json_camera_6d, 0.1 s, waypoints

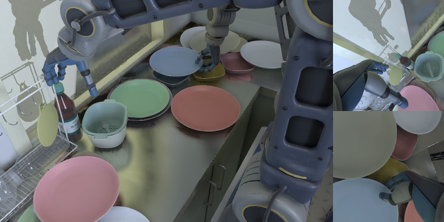R 125 -175 1096, -66 39 64, 69 65 32, 9, tips 13 28 104, 18 49 105, 3 50 105, -11 50 102. L -189 -55 613, 1 74 67, 85 35 -40, 81, tips 13 10 103, 18 -89 104, 3 -89 105, -11 -90 102. Camera 654, -1 -74 -67
{"right": {"position": [0.125, -0.175, 1.096], "rotation": [0.293, -0.654, 0.698, 0.690, 0.650, 0.319], "gripper": 0.009, "thumb": [0.013, 0.028, 0.104], "index": [0.018, 0.049, 0.105], "middle": [0.003, 0.050, 0.105], "ring": [-0.011, 0.050, 0.102]}, "left": {"position": [-0.189, -0.055, 0.613], "rotation": [0.531, -0.572, 0.625, 0.847, 0.349, -0.401], "gripper": 0.081, "thumb": [0.013, 0.010, 0.103], "index": [0.018, -0.089, 0.104], "middle": [0.003, -0.089, 0.105], "ring": [-0.011, -0.090, 0.102]}}

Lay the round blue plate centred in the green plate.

{"right": {"position": [0.126, -0.172, 1.097], "rotation": [0.293, -0.653, 0.698, 0.690, 0.650, 0.319], "gripper": 0.000, "thumb": [0.013, 0.033, 0.104], "index": [0.018, 0.042, 0.105], "middle": [0.003, 0.044, 0.105], "ring": [-0.011, 0.043, 0.102]}, "left": {"position": [-0.189, -0.055, 0.613], "rotation": [0.531, -0.572, 0.624, 0.847, 0.350, -0.400], "gripper": 0.081, "thumb": [0.013, 0.010, 0.103], "index": [0.018, -0.089, 0.104], "middle": [0.003, -0.089, 0.105], "ring": [-0.011, -0.090, 0.102]}}
